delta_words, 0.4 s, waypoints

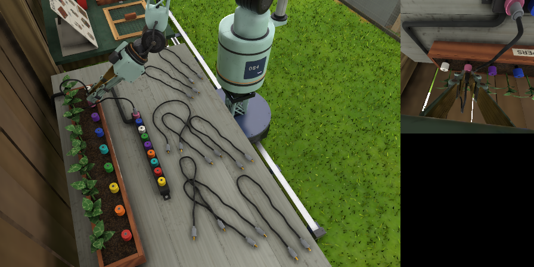R -420 793 816, -76 62 -22, 28 0 -96, 13. Camera 930, 0 79 62, 100 0 0

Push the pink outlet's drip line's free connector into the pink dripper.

R left 2 down 7 away 1 tipaway 1 tipright 5 close 13
